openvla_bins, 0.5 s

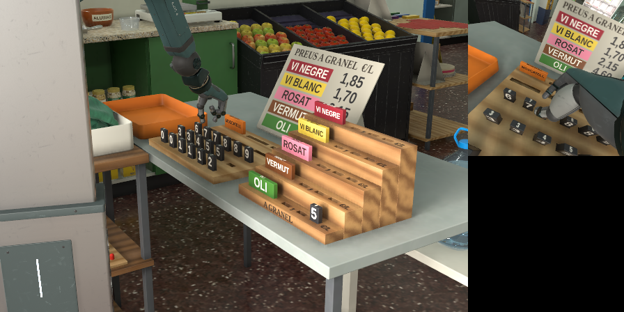R -73 -111 1936, -19 79 58, 88 -12 46, 13, tips 15 27 124, 15 67 125, 7 44 74. Base. Camera 1398, -1 -95 -33

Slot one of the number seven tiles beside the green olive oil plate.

125 133 145 131 127 130 35 128 128 128 128 128 128 128 128 128 128 128 128
